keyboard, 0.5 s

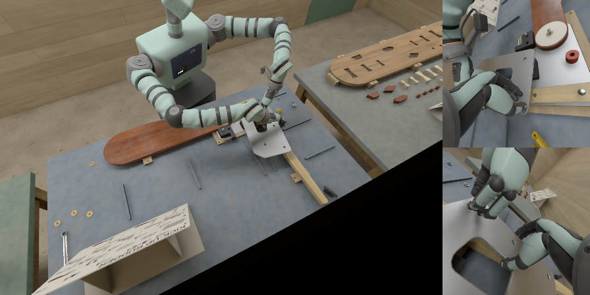R 216 762 570, 14 99 4, 96 -15 24, 55, tips 12 8 105, 18 75 105, 3 76 105. L 194 747 675, 12 97 23, 45 -26 85, 13, tips 13 -26 104, 18 -52 106, 3 -52 105. Base. Camera 845, -2 85 52, 100 3 0

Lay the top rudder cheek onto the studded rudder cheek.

R> s1 x15 thumb 2 0 -1 middle 1 0 0 L> a1 s1 B -58 -14 -3.7
